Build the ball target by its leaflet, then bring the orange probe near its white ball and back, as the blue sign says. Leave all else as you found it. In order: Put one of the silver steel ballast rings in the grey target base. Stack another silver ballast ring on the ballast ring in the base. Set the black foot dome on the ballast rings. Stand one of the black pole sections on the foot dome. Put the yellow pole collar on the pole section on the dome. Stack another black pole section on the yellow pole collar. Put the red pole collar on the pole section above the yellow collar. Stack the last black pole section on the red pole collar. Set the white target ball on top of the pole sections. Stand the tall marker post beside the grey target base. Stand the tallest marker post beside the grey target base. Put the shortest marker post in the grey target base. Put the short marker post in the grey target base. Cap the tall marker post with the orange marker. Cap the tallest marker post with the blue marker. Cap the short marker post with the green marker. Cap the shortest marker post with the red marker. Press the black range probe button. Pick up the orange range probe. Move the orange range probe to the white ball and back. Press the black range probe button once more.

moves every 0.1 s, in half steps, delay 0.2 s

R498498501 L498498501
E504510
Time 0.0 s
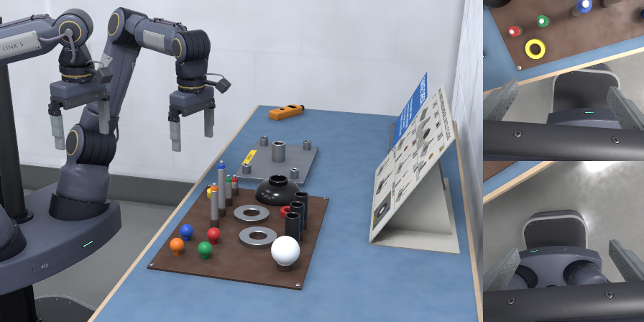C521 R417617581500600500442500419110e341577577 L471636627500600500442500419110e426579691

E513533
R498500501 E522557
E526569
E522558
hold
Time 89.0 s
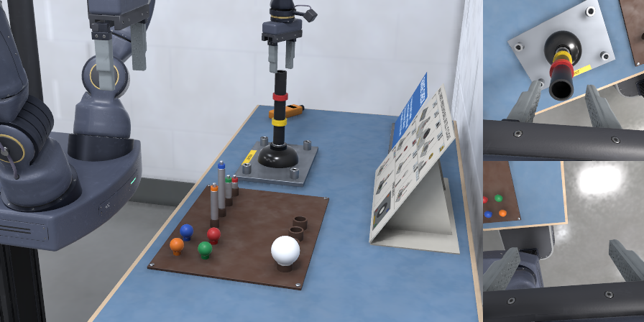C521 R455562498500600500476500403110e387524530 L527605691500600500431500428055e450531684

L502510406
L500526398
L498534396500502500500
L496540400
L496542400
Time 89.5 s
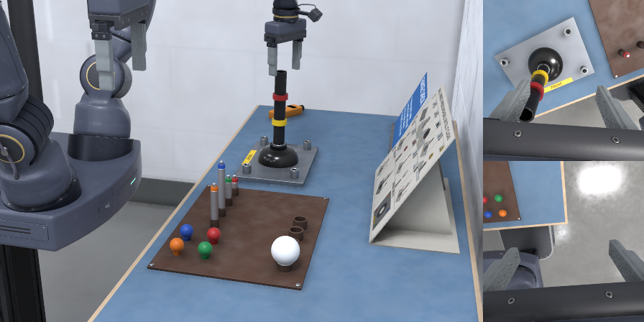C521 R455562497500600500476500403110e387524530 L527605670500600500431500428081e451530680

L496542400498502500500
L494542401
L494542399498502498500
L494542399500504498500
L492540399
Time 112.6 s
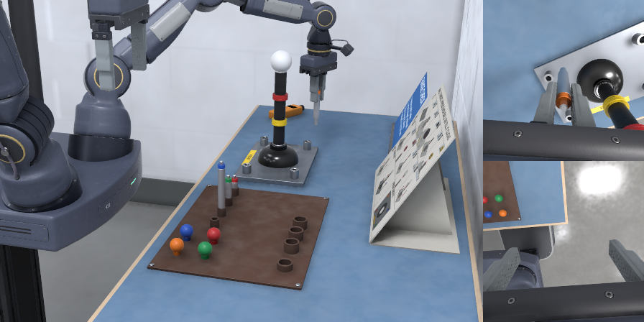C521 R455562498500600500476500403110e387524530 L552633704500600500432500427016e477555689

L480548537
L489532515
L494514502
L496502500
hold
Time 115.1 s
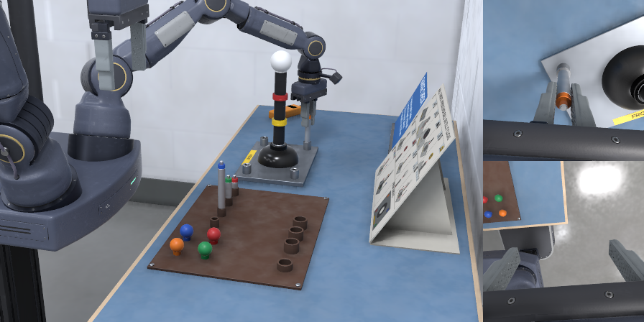C521 R455562498500600500476500403110e387524530 L548654716501600500432500427016e478564698

hold
hold
L498496498
hold
L498490500
L498480500
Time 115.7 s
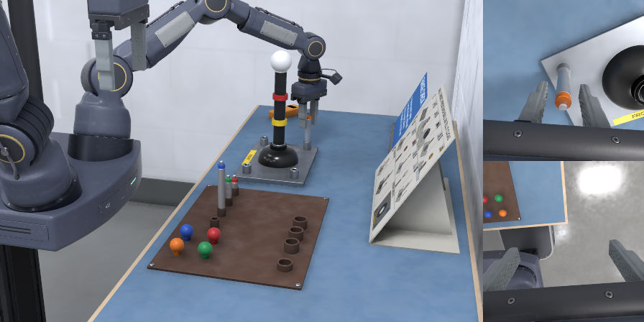C521 R455562498500600500476500403110e387524530 L548654716500600500432500427038e478564698

L498460498
L500436496
L503418488
L510410475
L513416453
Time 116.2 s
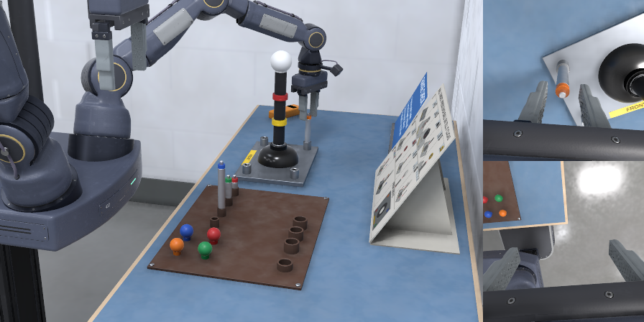C521 R455562498500600500476500403110e387524530 L548648715500600500432500427038e477561697

L516430433
L509450418
L500468406
L484480401
L468490402
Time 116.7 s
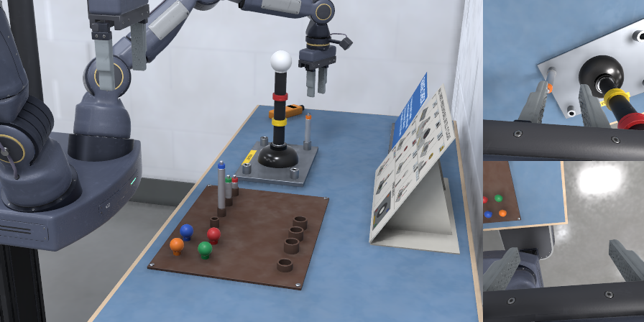C521 R455562498500600500476500403110e387524530 L552626701501600500432500427038e475553689

L454496405
L443500414
L435500418
L429502422
L426502425
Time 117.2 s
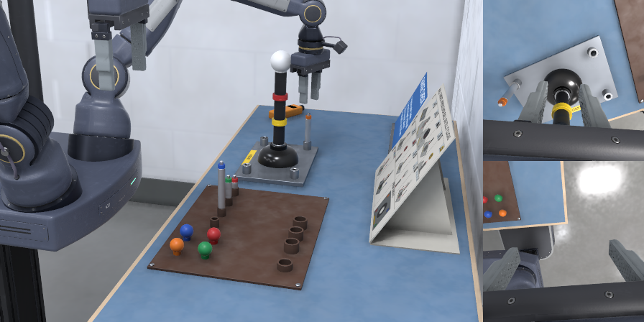C521 R455562497500600500476500403110e387524530 L543624675501600500432501427038e468542682

L422502425
L424504427
L424506423
L428508424
L431510422
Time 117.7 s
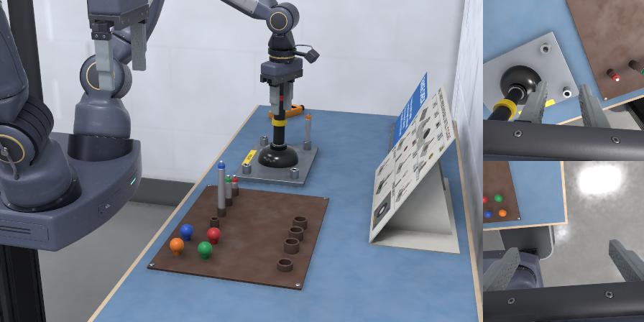C521 R455562497500600500476500403110e387524530 L525625656501600500432501427038e456532679

L435512418
L441516416
L441518414
L443518414
L445516421
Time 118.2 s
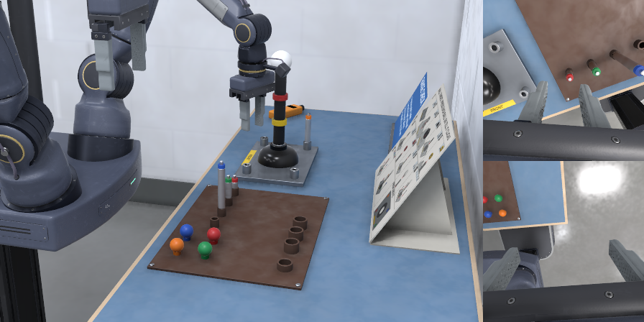C521 R455562497500600500476500403110e387524530 L505629632501600500432501427038e452529674

L444514425
L453510445e513502477
L466506464
L483502483
L492500494
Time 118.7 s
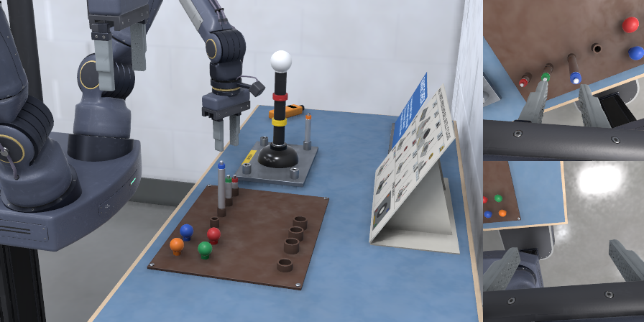C521 R455562497500600500476500403110e387524530 L490633612501600501432501427038e455529665

hold
hold
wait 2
L500500504
hold
hold
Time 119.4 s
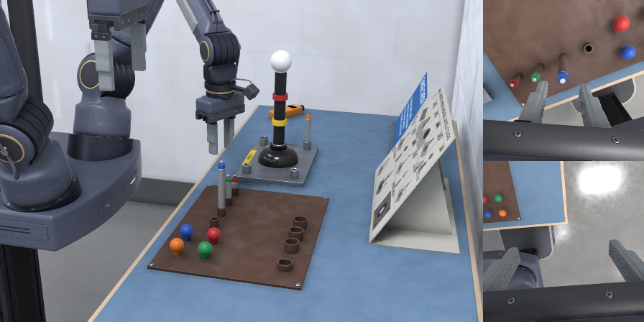C521 R455562497500600500476500403110e387523530 L488634609500600500432500427038e456529664

L498498502
hold
L498500502
L498508502
L498516500
L498530500
L498544500
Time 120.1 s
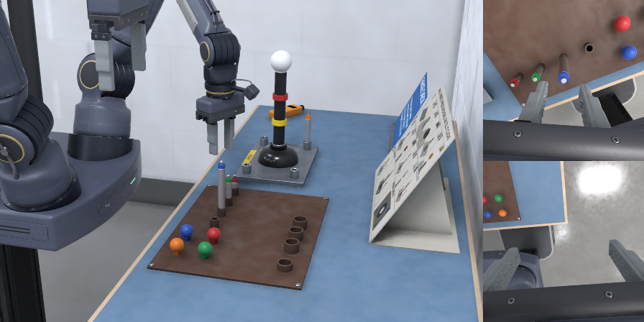C521 R455562497500600500476500403110e387523530 L488634610500600500432500427038e456529664

L500552502
L500548502
L498536502
L498522500
L498512502
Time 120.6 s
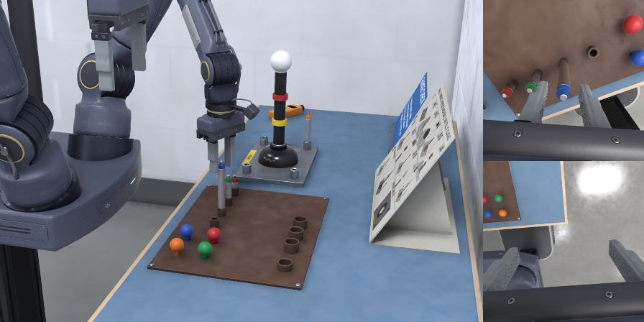C521 R455562497500600500476500403110e387523530 L488646610500600500432500427038e462532659

hold
hold
L500498500500500500469
hold
hold
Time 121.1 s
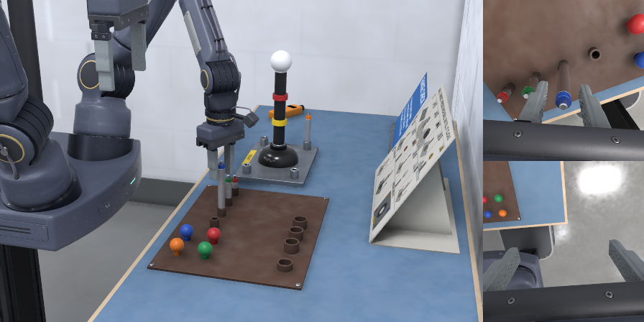C521 R455562497500600500476500403110e387523530 L488649610500600500432500427038e464533658

L498498502
hold
hold
L498496502
L498486502
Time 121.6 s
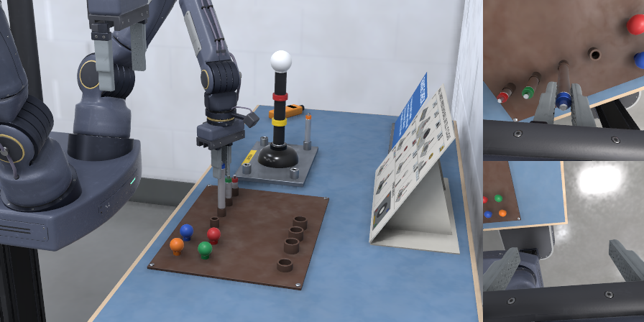C521 R455562497500600500476500403110e387523530 L488649610500600500432500427017e464533658

L498474502
L500462502
L504452504
L515452515
L529458524500498500500
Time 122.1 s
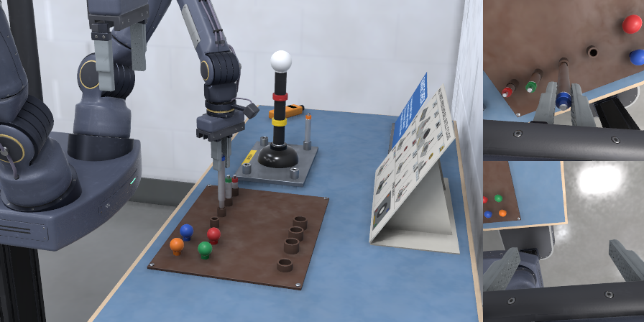C521 R455562497500600500476500403110e387523530 L488643610500600500432500427017e461532660

L526472526
L521484521500498500500
L509494513
hold
L500498502
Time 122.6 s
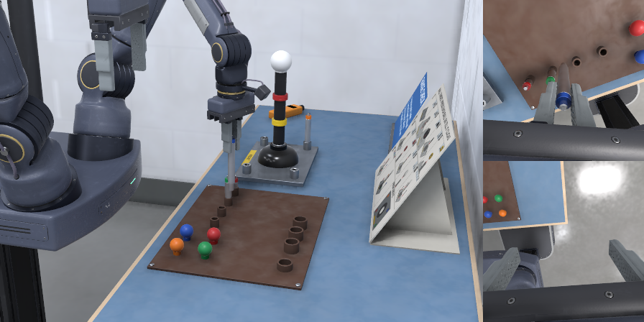C521 R455562497500600500476500403110e387523530 L494635615500600500433500426017e457530666

hold
L500498502
L508498506
L517496517
L532494534500498500500
L545492551500496500500
L556492566500494500500
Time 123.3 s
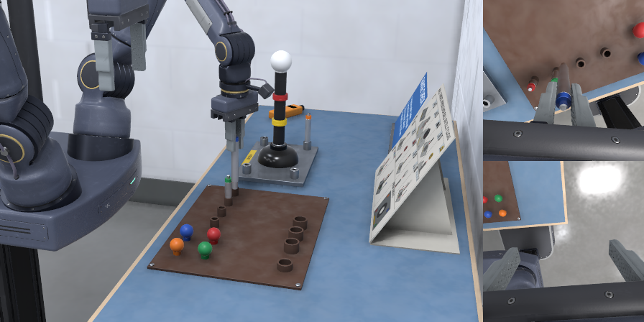C521 R455562497500600500476500403110e387523530 L497635617500600500433500426017e457530666

L560492576500492500500
L561494580500490500500
L561494580500490498500
L561494580500490498500
L559496580500490500500
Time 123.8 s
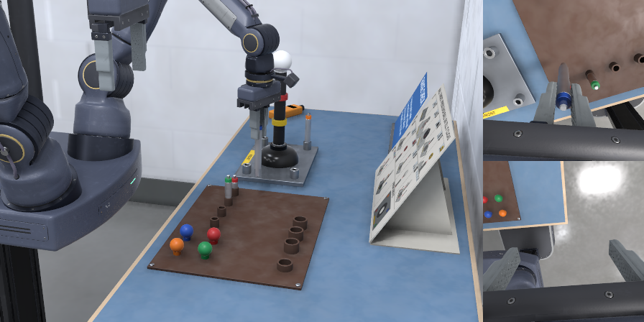C521 R455562497500600500476500403110e387523530 L512633634499600500438499422017e459532673

L561500580500490500500
L560504574500492498500
L552512565500494498500
L541520553
L522522529502498500500
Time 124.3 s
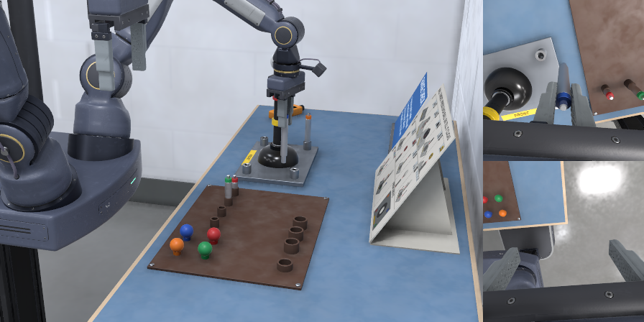C521 R455562497500600500476500403110e386523530 L529633655500600499445499417017e464537678

L509520513
L502510504
L498502502
hold
hold
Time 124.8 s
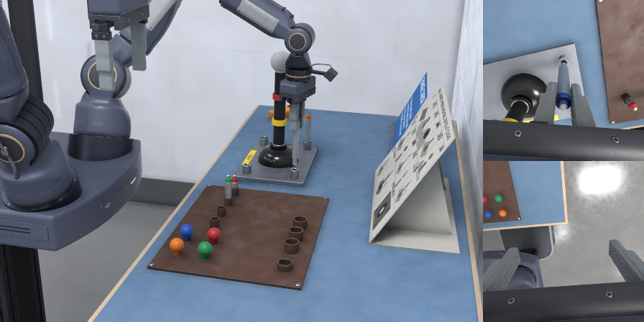C521 R455562497500600500476500403110e386523530 L535638662500600500447500415017e469541679

hold
hold
L498498498
L496498498
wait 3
L498506502
